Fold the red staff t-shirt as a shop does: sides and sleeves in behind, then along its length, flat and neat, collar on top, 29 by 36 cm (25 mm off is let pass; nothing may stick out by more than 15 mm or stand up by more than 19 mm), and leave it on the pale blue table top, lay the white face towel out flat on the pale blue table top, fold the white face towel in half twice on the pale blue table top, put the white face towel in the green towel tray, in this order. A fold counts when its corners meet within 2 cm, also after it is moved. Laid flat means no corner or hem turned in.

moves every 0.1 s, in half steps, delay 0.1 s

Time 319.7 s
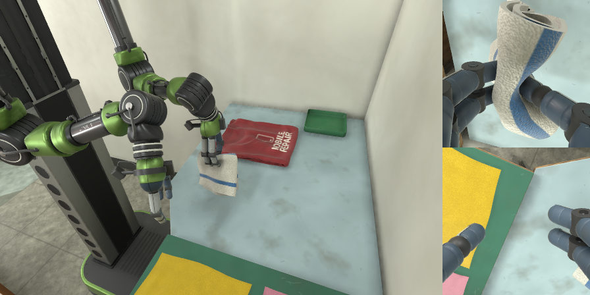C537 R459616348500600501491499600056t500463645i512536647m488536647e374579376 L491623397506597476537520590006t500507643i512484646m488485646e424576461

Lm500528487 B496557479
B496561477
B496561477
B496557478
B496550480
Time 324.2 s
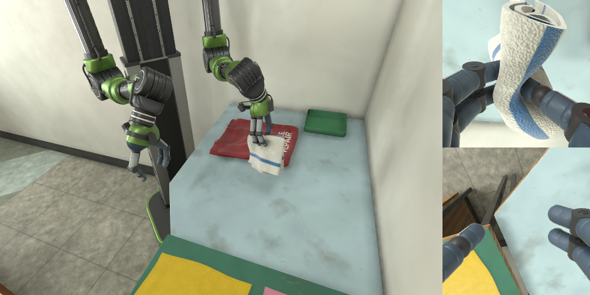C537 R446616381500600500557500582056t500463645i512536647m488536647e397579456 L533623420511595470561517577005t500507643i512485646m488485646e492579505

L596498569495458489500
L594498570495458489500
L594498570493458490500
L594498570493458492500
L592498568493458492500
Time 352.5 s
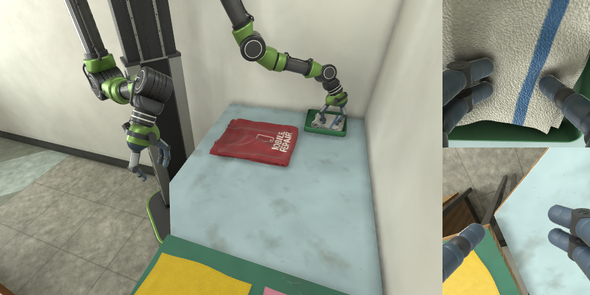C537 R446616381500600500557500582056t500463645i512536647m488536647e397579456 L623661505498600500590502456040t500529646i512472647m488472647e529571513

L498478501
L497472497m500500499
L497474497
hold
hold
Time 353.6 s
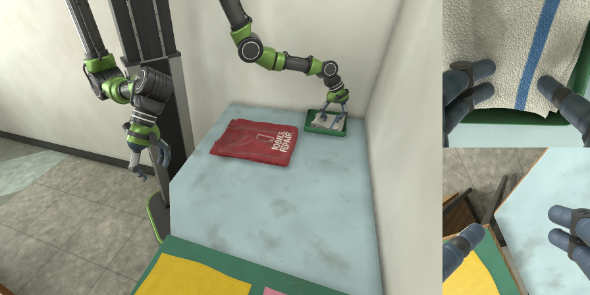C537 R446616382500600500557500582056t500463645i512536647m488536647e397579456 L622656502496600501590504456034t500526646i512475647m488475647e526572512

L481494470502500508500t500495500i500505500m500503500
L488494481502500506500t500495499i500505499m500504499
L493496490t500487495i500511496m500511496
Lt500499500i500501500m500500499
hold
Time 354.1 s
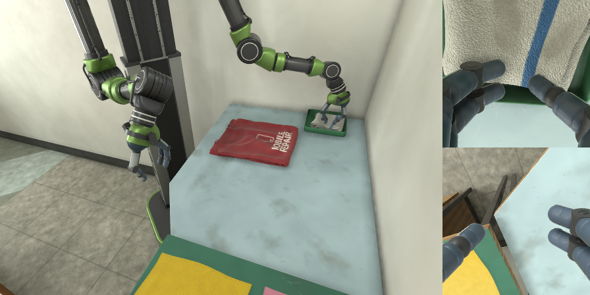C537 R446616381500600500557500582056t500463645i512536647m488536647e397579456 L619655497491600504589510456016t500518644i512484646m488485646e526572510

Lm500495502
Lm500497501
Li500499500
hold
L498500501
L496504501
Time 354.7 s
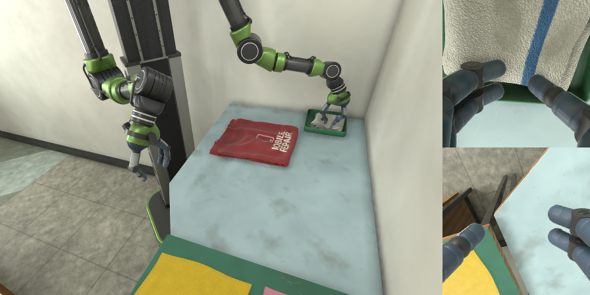C537 R446616381500600500557500582056t500463645i512536647m488536647e397579456 L619655496491599504589510456020t500519645i512482647m488482646e526572510

L496510501
L498514501
L498518501
L498520501
L498518501
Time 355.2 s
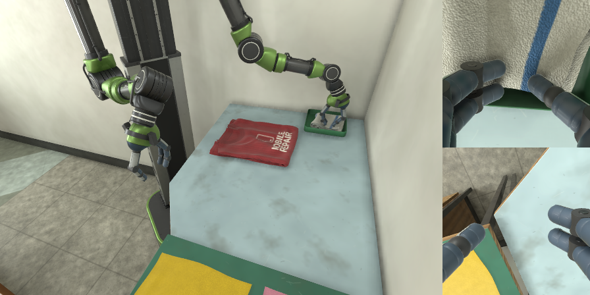C537 R446616381500600500557500582056t500463645i512536647m488536647e397579456 L619658496491599504589510456020t500519645i512482647m488482646e527572510

L496516501
L498510501
hold
L498502501
L500500500
L502500501
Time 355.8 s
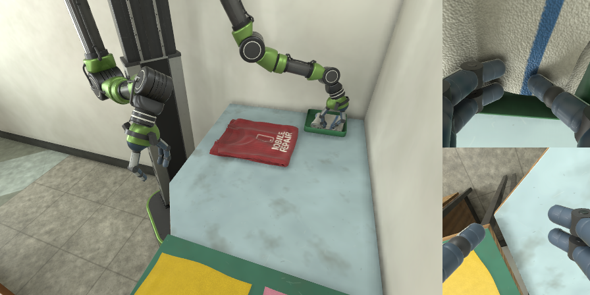C537 R446616381500600500557500582056t500463645i512536647m488536647e397579456 L619661496491599504589510456020t500519645i512482647m488482646e528571510

L504500501
L506500500
L506500498
L506498498
L506498498t500502501
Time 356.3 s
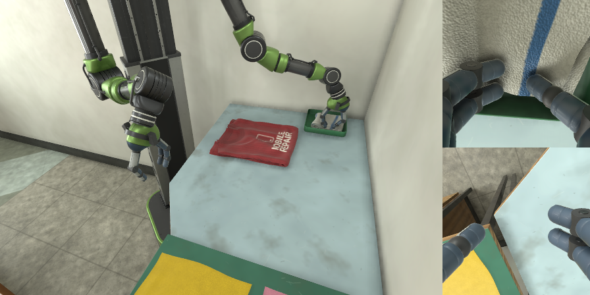C537 R446616381500600500557500582056t500463645i512536647m488536647e397579456 L620661496490599504589510456019t500518645i512482647m488481646e530570510

Lt500503501m500501500
L502500499
Lt500503501
hold
Lt500504501i500501499
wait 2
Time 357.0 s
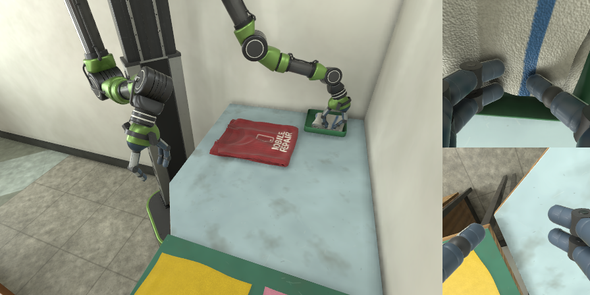C537 R446616381500600500557500582056t500463645i512536647m488536647e397579456 L620661496490599504589510456019t500518645i512482646m488482647e531570510

L501498502
Lt500504501
L501498504
L501498504
L502498506
L502498506i500500501m500501501
L502498506
L500500506
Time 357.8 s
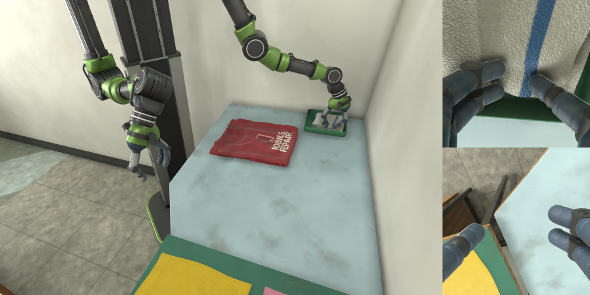C537 R446616381500600500557500582056t500463645i512536647m488536647e397579456 L621661496491599504589510456020t500520645i512482646m488482647e531570510

Lt500503501
hold
Lm500500499
Lt500502501
Lm500499499
Lt500501501
Li500499500m500499500
hold
L497498503t500501500
Lm500499500
L495498504
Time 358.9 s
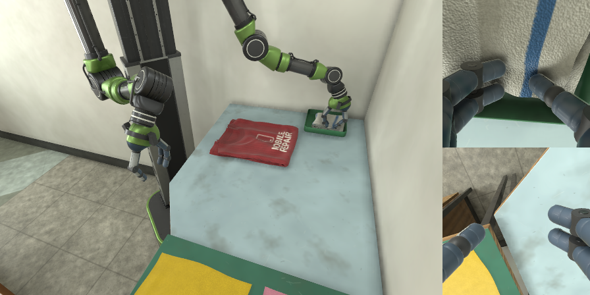C537 R446616381500600500557500582056t500463645i512536647m488536647e397579456 L621661497491599504589510456020t500520646i512482647m488482646e531570510

L493500504t500500499i500499500
L491500505t500499500m500499501
L490500503t500499500
L490500503m500499501
hold
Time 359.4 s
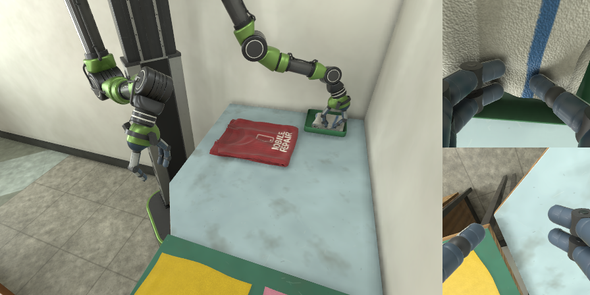C537 R446616381500600500557500582056t500463645i512536647m488536647e397579456 L621660497491600504589510456021t500521646i512482646m488482647e530570510

hold
Lt500498499
Li500499501
Lt500497499
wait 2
L498500501501500504500i500499500
L498500501502500508500
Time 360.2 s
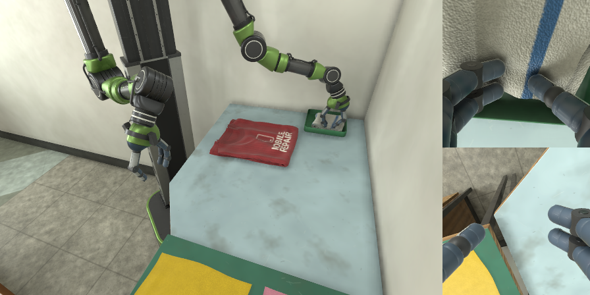C537 R446616381500600500557500582056t500463645i512536647m488536647e397579456 L620661498491599504589510456020t500519645i512482647m488482647e529571510

L498500501503500510500
L498500501503500511500
L498500501
L498500501m500500499
L500500500
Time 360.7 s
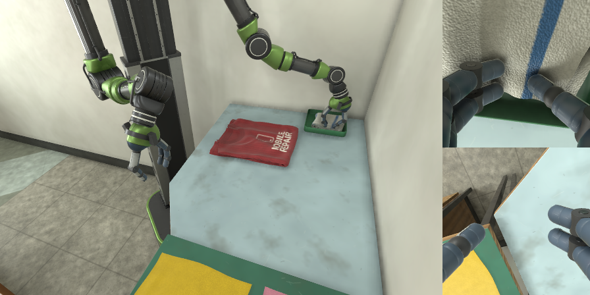C537 R446616381500600500557500582056t500463645i512536647m488536647e397579456 L620661497484599506588516456020t500519645i512482647m488482647e534568510

L500500500
L502500499t500499500
L504500499
L506500498i500501500
L506500498t500500501m500501501
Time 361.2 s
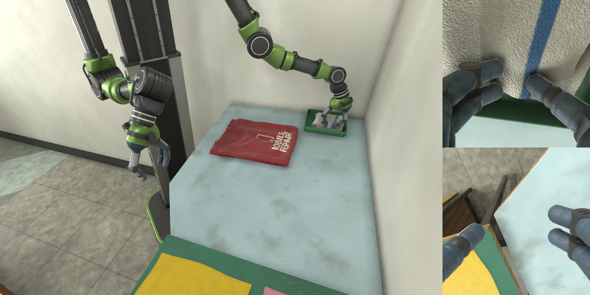C537 R446616381500600500557500582056t500463645i512536647m488536647e397579456 L621661497484599506588517456019t500517645i512481647m488481646e535567509

Lt500501501i500501499
L504498499t500503501i500502499
Lt500504501m500502500
hold
Lt500505501m500502499
Lt500506502
Lt500506502i500502500
Lt500506502
L502494499t500506502
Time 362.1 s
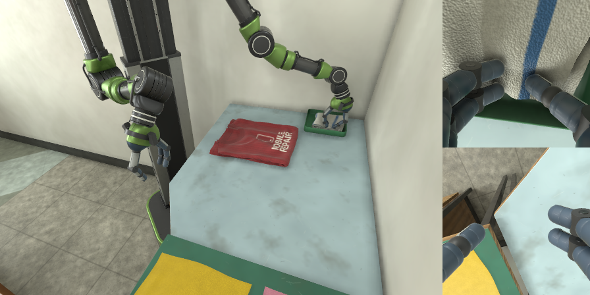C537 R446616381500600500557500582056t500463645i512536647m488536647e397579456 L621661497484598506588517456018t500517645i512482647m488482647e537567509

L502490499t500507502
L500480500499500498500
L496466501498500494500
L487462506496500487500i500499500m500499500
L475468514492500480500t500502500i500499500
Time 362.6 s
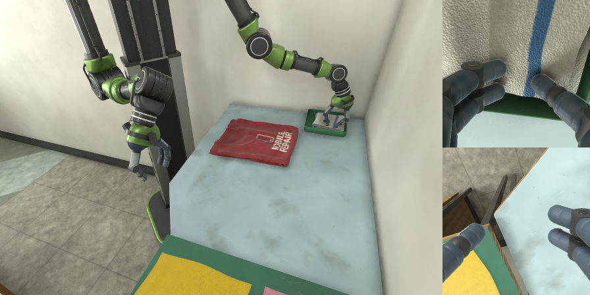C537 R446616381500600500557500582056t500463645i512536647m488536647e397579456 L622658497485599505588516456023t500523647i512483647m488483646e535568509

L466478519489500472500t500497499
L460484520488500468500t500496498
L462488520488500466500t500496499
L464492519488500468500
L471494515490500474500
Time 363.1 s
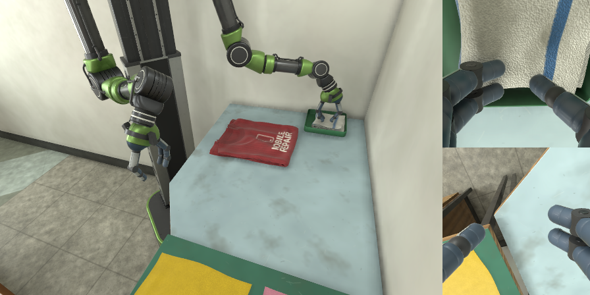C537 R446616381500600500557500582056t500463645i512536647m488536647e397579456 L615654500506600498589494456021t500520646i512482647m488482647e515576513

L478496511492500481500
L487496506
L493498504
L496498501499500498500
hold
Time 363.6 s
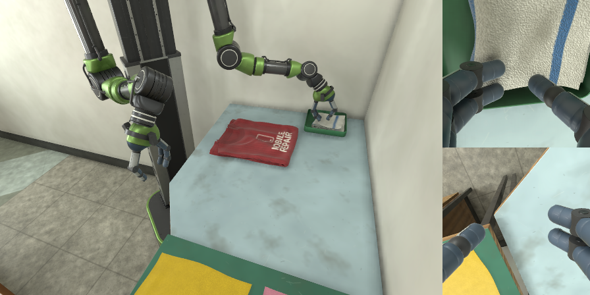C537 R446616381500600500557500582056t500463645i512536647m488536647e397579456 L612653502516598493588483456020t500520646i512482647m488482647e505578514

L498498501
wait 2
L496500501
L498502501
L498506501
L498508501
L498510501
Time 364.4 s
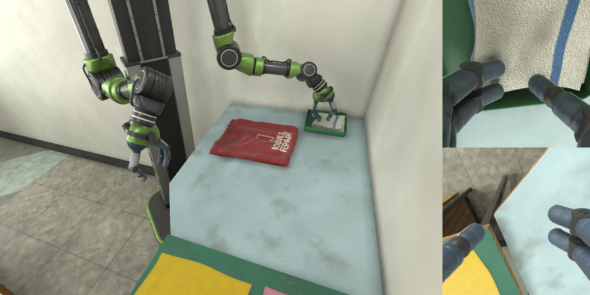C537 R446616381500600500557500582056t500463645i512536647m488536647e397579456 L612654502516598493588482456020t500520646i512482647m488482647e505578514

L496512501
L498514501
L496514501
L498516501
L498514501
